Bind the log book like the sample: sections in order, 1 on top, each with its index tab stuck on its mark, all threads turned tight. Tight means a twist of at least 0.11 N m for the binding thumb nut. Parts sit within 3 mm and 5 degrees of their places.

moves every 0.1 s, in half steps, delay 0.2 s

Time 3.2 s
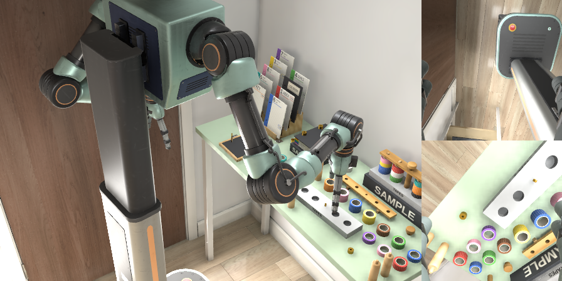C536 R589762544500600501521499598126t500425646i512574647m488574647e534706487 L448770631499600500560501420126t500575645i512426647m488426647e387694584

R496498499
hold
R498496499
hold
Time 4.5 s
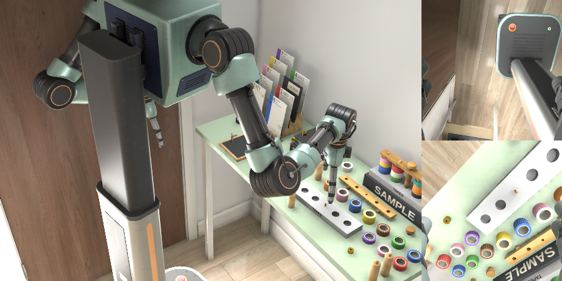C536 R586762558499600501513499599126t500425646i512574647m488574647e535705494 L439770633498600500566501425126t500575645i512426647m488426647e382694583

B492535570
B492537575
B491540580
B492539578
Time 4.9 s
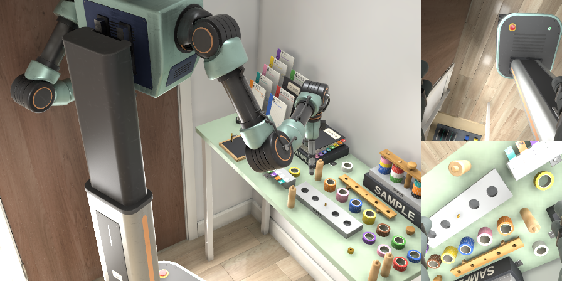C536 R572762592500600500493500600126t500425646i512574647m488574647e534706518 L413770637499600500579501439126t500575645i512426647m488426647e369694577

B491539578
B492536573
B493534568
B494531561
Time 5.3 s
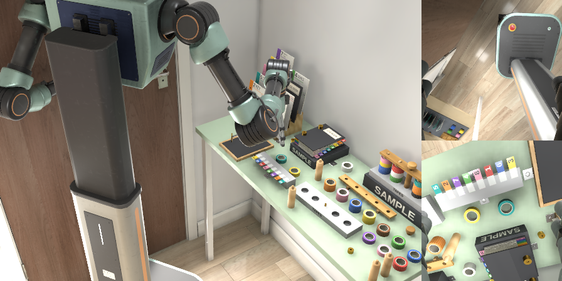C536 R548762628500600500470500596126t500425646i512574647m488574647e529706548 L383770635499600499591501459126t500575645i512426647m488426647e354694566

B494527553
B495521544
B497515531
B499510519
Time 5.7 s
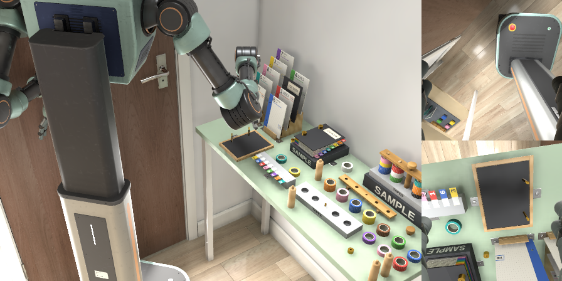C536 R527762649500600500456500590126t500425646i512574647m488574647e519706570 L363770630499600499597501474126t500575645i512426647m488426647e344694555

B500504508
hold
hold
hold
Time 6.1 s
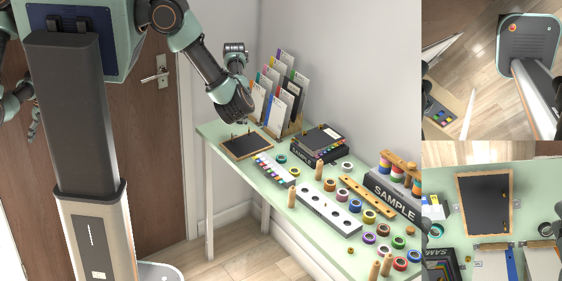C536 R518762656500600500450500587126t500425646i512574647m488574647e515706577 L355770626499600499598501481126t500575645i512426647m488426647e341694551

hold
hold
hold
hold
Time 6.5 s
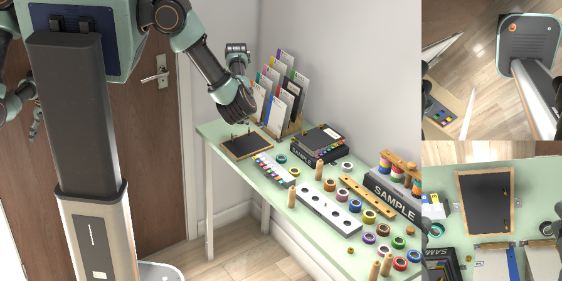C536 R519762656500600500450500587126t500425646i512574647m488574647e515706577 L356770626499600499598501481126t500575645i512426647m488426647e342694551

hold
hold
hold
hold
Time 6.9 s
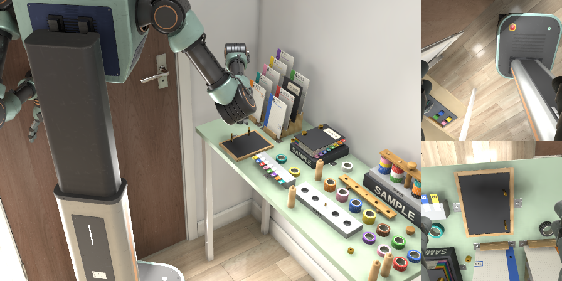C536 R518762656500600500450500587126t500425646i512574647m488574647e515706577 L356770626499600499598501481126t500575645i512426647m488426647e342694551

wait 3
R503494511505500491500t500505500i500495500m500495500
R510488525511500482500
R514480541518500472500
R519476553523498463500t500501500i500501500m500501500
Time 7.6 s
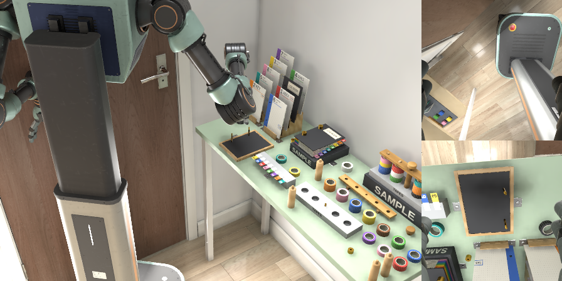C536 R519762657502600501450500587126t500426646i512573647m488573647e514706577 L356770626499600499598501481126t500575645i512426647m488426647e342694551

R521474560524498457500t500506502i500496501m500496501
R523472562527500455500t500502500i500498500m500498500
R523472562527500455500t500505501i500495501m500495501
R523474560527500455500t500511502i500491502m500491502
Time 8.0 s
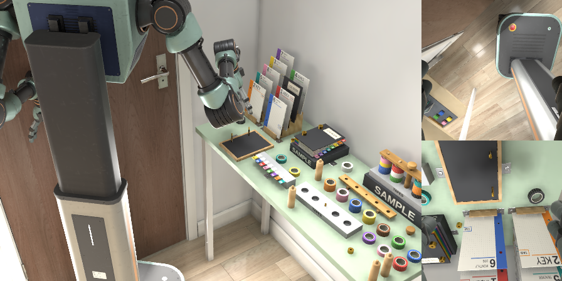C536 R523757668526595516449499586122t500431646i512569647m488569647e505712580 L356770626499600499598501481126t500575645i512426647m488426647e342694551

R525476561527500455500t500501500i500499500m500499500
R526476559525498455500t500505501i500496501m500496501
R525476561525498455500t500493498i500505498m500505498
R525478561527500455500t500494498
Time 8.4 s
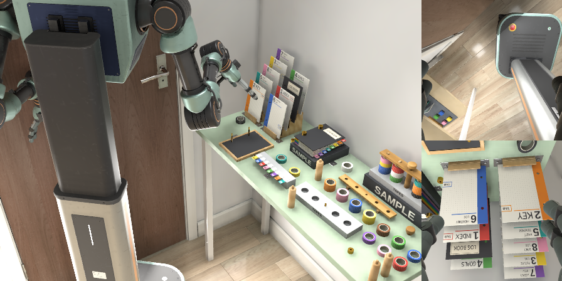C536 R529752681554578533449499586105t500439648i512562649m488562649e489718584 L356770626499600499598501481126t500575645i512426647m488426647e342694551

R525478561527500455500
R524478563527498455500
R526482563526498457500
R533490563526498459500
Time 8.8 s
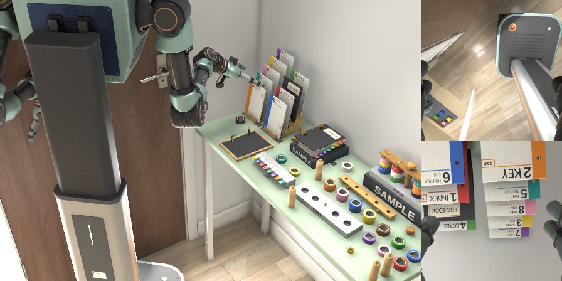C536 R535746694574550544449500586116t500433646i512566647m488566647e479720590 L356770626499600499598501481126t500575645i512426647m488426647e342694551

R544512560519498468500
R555534556512498478500
R558548545507498489500
R555552534
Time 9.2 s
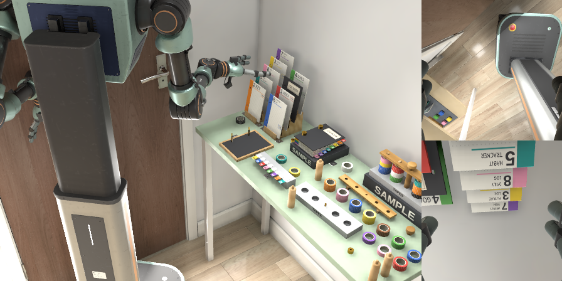C536 R543744708584519551448500585118t500432646i512567647m488567647e479719601 L356770626499600499598501481126t500575645i512426647m488426647e342694551

R538544519500500500500
R524528511
R509514505
hold
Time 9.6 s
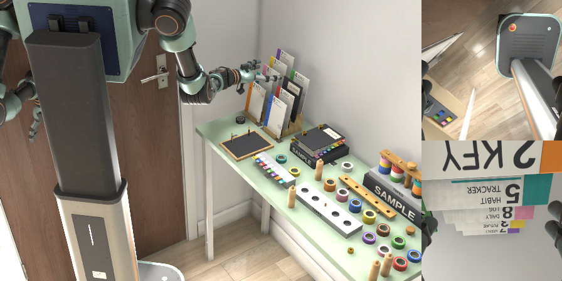C536 R553753716584513552447500585118t500432646i512567647m488567647e485714615 L356770627499600499598501481126t500575645i512426647m488426647e342694551

hold
hold
R502498494t500510500i500492500m500492500
R504500493t500513500i500488500m500488500
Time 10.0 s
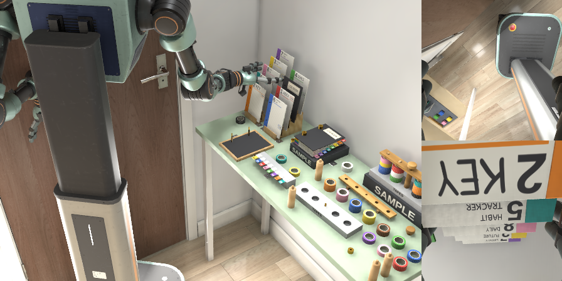C536 R555756717584513552447500585118t500432646i512567647m488567647e486713618 L356770627499600499598501481126t500575645i512426647m488426647e342694551

R502500494499500502500i500489500m500489500
Rt500501501i500499501m500499501
Rt500506502i500497502m500497502
R501498498t500512502i500493502m500493502
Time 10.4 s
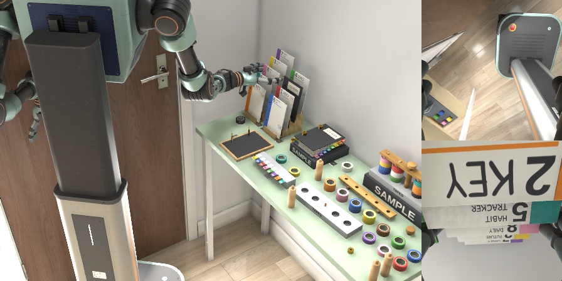C536 R556756716584514552447500585102t500440645i512559646m488559646e487713617 L356770627499600499598501481126t500575645i512426647m488426647e342694551

Ri500491501m500491501
Rt500513501i500490501m500490501
Ri500489501m500489501
R500494500
R502474501
